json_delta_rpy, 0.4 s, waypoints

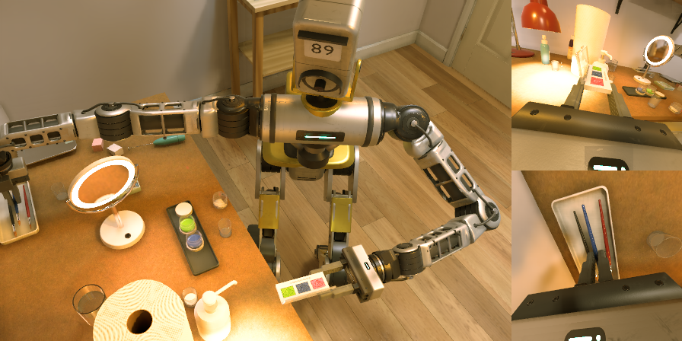R 217 -802 799, 6 -9 -99, -51 85 -11, 7. L 453 -4 867, 34 -94 0, -94 -34 0, 41. Base. Camera 885 -114 1706, -66 -4 -75, -6 100 0

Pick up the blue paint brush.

{"right": {"position": {"x": 0.1, "y": 0.1, "z": 0.0}, "grip": 0.00}, "left": {"position": {"x": 0.0, "y": 0.0, "z": 0.1}, "grip": 0.28}, "base": {"forward": -25.0, "left": 0.0, "turn_left": -0.7}}
